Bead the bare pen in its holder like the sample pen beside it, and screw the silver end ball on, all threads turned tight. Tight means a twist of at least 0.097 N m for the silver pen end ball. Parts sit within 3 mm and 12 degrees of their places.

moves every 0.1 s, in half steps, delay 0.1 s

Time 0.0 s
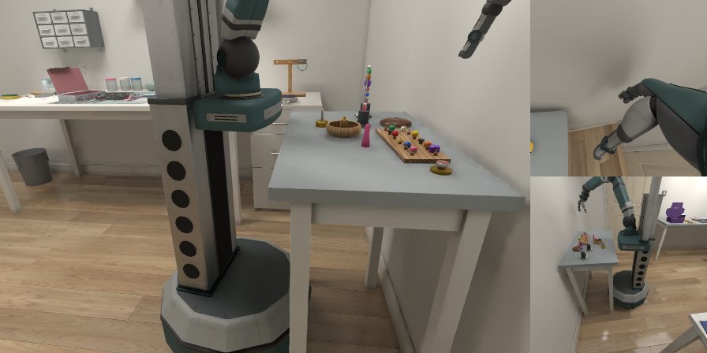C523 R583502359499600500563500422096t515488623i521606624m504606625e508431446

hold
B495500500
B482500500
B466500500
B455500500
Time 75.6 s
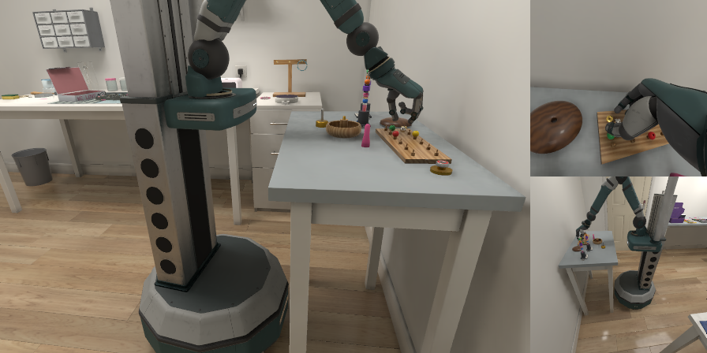C523 R595547459516594530576507436012t515527624i515566625m506543574e503432474

R506524499
R504516500
R500508500
R500502500
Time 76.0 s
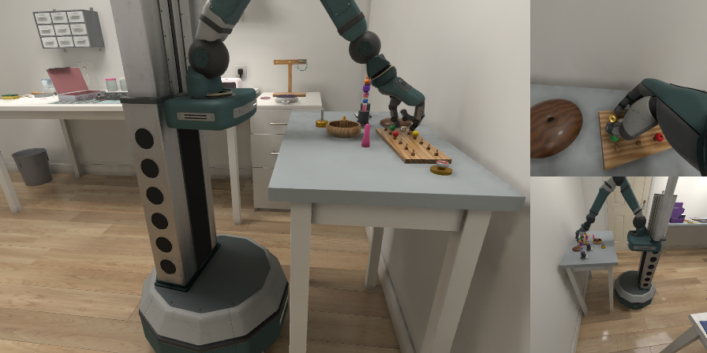C523 R596551459516594530576507436012t515527624i515566625m506543574e507434473

hold
hold
Rt500504500i500496500
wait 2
Rt500503500i500496500
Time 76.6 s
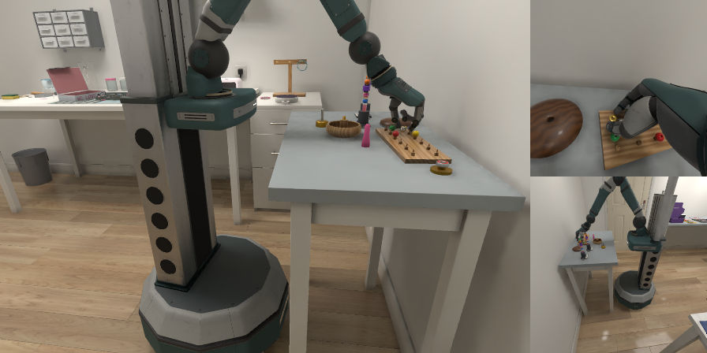C523 R596551459516594530576507436008t515530624i515563625m506543574e507434473

Rt500503500i500496500
Ri500496500
Rt500501500i501496500
Rt500498500i501496500
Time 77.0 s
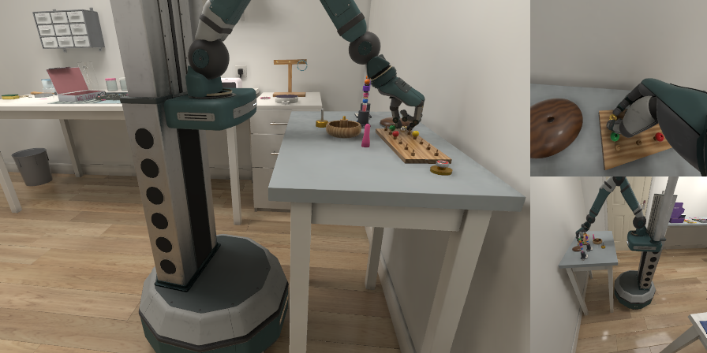C523 R596551459516594530576507436004t515532624i516559625m506543574e507434473

Rt500502499i500498499
Rt501507498i501495498m500500497
Ri500496498
Rm500500497
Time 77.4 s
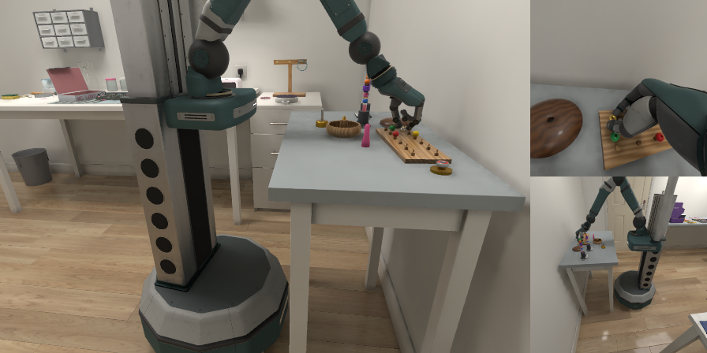C523 R596551459516594530576507436003t515533624i516558625m506543573e507434473

R500494500m500500497
R500486500m500500497
R498472500m500500497
R498456502
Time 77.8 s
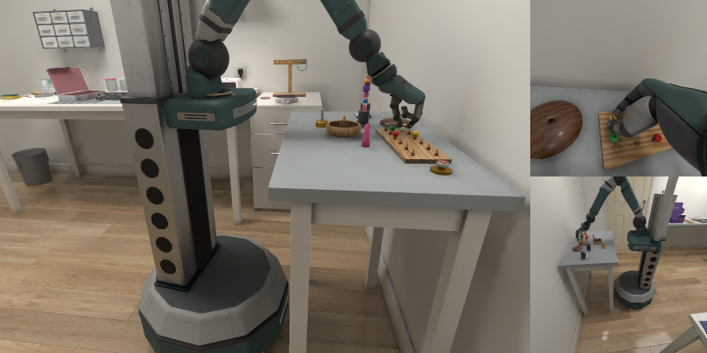C523 R596549459516594530576507436002t515533624i516558625m506543569e506434473

R493436509500498500500i501495499m500500497
R486418516
R479408524500496500500
R473408533500494500500m500501498
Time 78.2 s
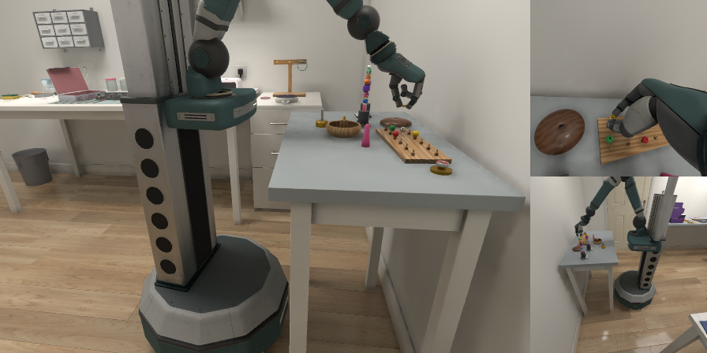C523 R594534461516594530577507437002t515533624i516558625m506544566e497428476

R466416542500492500500
R459424551500490502500
R450436560500488502500
R445452568500486500500
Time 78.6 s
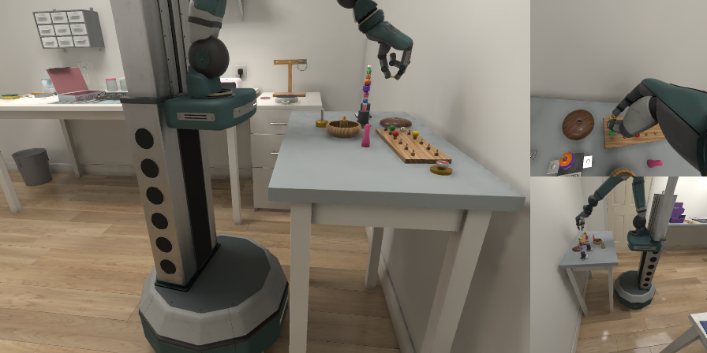C523 R586517470514594531581507442003t515533624i516558625m506545565e480422481

R445470568500486500500
R452486562500488502500
R463498548500490502500
R478502535500492502500
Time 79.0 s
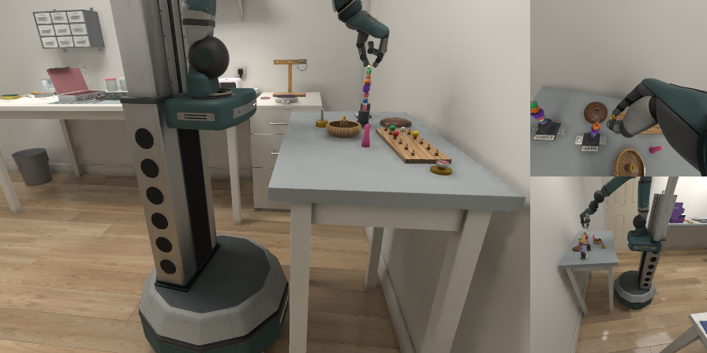C523 R575511483512594532586507449003t515533624i516558625m506545565e465420484

R488502519
hold
R498500504
hold
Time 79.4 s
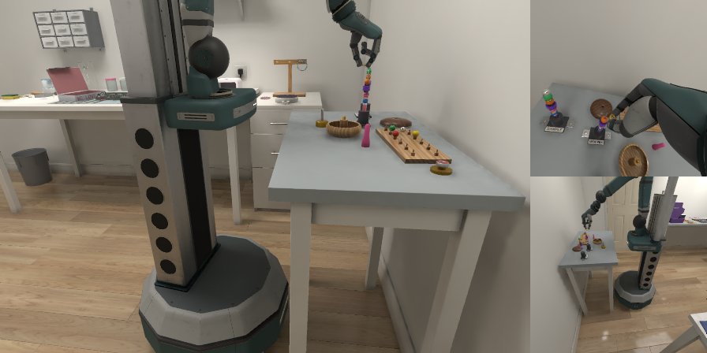C523 R572512486510594532587507452003t515533624i516558625m506545565e462420484

hold
hold
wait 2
R510504503500500498500
R521508506500498498500
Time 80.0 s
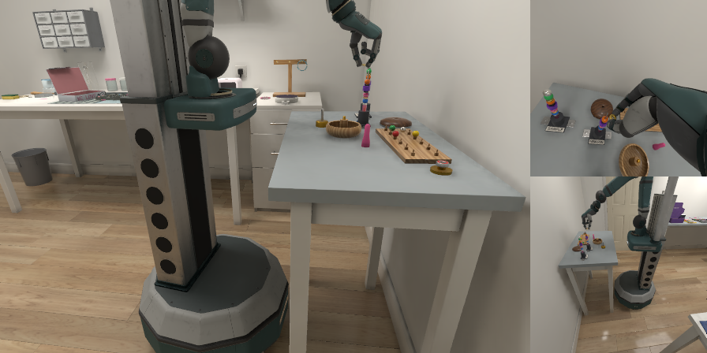C523 R573512486510594532587507452003t515533624i516558625m506545565e462420484

R521512508500498500500
R515516506
R508516503
R504518500
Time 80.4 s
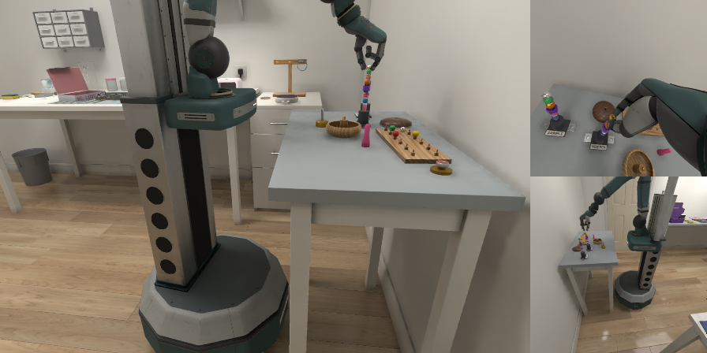C523 R576515488510594533588507453003t515533624i516558625m506545565e467420484

R500522500
R498524498
R498522498
R498518498
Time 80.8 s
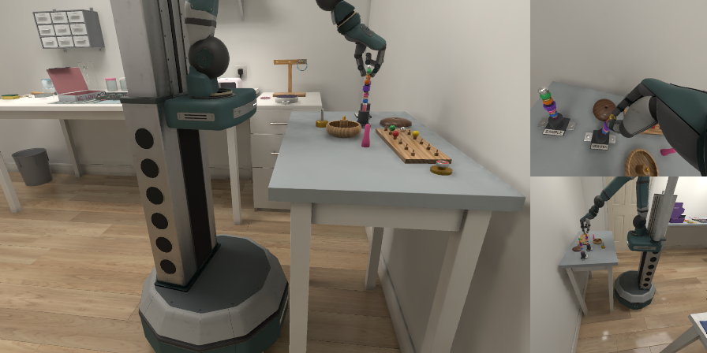C523 R576519487510594533588507453003t515533624i516558625m506545565e470421484

R500512500
R500504500
hold
hold
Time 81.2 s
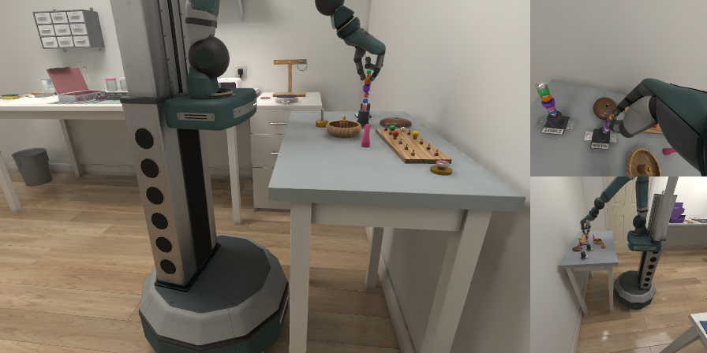C523 R576521487510594533588507453003t515533624i516558625m506545565e471421484

hold
Rt501504499i501496498
Rt500501500i500499500
Rt500499500i500501500
Rt500497500i500503500
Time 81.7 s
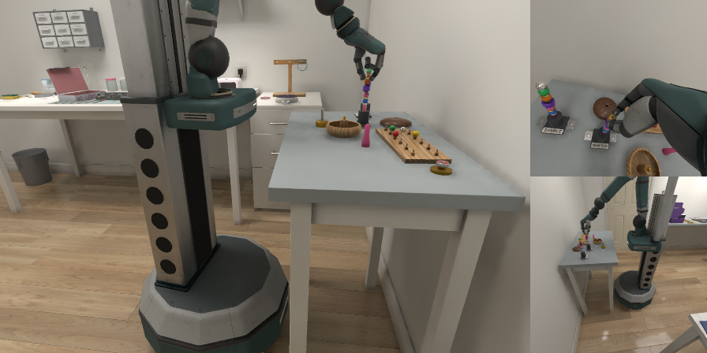C523 R576521487510594533588507453003t516533624i516558625m506545565e471421484

Rt500495500i500505500
Rt500492500i499510500m500499503
Rt500495500i499508500m500499505
Rm500501504
